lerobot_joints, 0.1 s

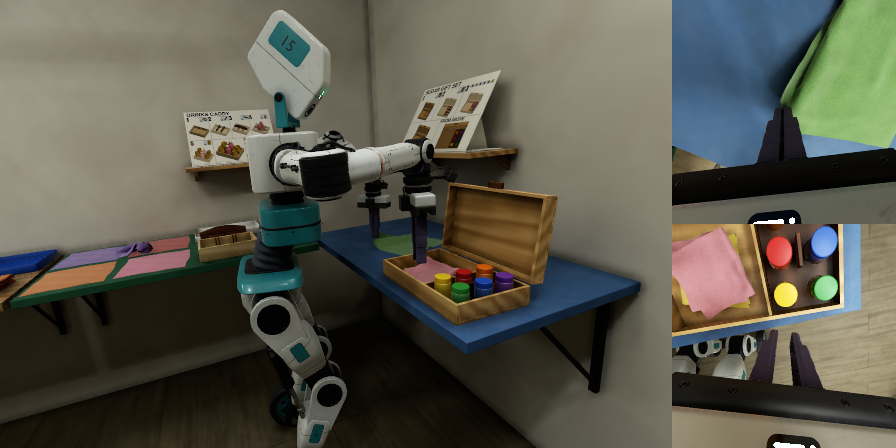R joints 79 88 -76 125 -89 93 -132, 332 -386 936, 0 -1 -100, -18 -98 1, 20. L joints 104 39 -122 115 -90 65 -60, 395 172 843, 0 0 -100, 73 -68 0, 2. Torso joints 356. Base. Camera -23 -1155 1234, 18 95 -23, 98 -21 -8
{"right_j1.pos": 78.7, "right_j2.pos": 87.9, "right_j3.pos": -75.6, "right_j4.pos": 125.2, "right_j5.pos": -88.8, "right_j6.pos": 93.0, "right_j7.pos": -132.5, "right_grip.pos": 15, "left_j1.pos": 103.9, "left_j2.pos": 39.2, "left_j3.pos": -122.1, "left_j4.pos": 115.1, "left_j5.pos": -89.7, "left_j6.pos": 64.8, "left_j7.pos": -60.1, "left_grip.pos": 2, "t1.pos": 356.1, "forward.pos": 0.0, "left.pos": 0.0, "turn_left.pos": 0.0}

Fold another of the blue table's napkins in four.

{"right_j1.pos": 78.7, "right_j2.pos": 87.2, "right_j3.pos": -75.5, "right_j4.pos": 124.8, "right_j5.pos": -88.9, "right_j6.pos": 93.1, "right_j7.pos": -132.7, "right_grip.pos": 15, "left_j1.pos": 103.3, "left_j2.pos": 36.8, "left_j3.pos": -121.2, "left_j4.pos": 113.4, "left_j5.pos": -89.0, "left_j6.pos": 64.9, "left_j7.pos": -61.4, "left_grip.pos": 0, "t1.pos": 356.1, "forward.pos": 0.0, "left.pos": 0.0, "turn_left.pos": 1.8}
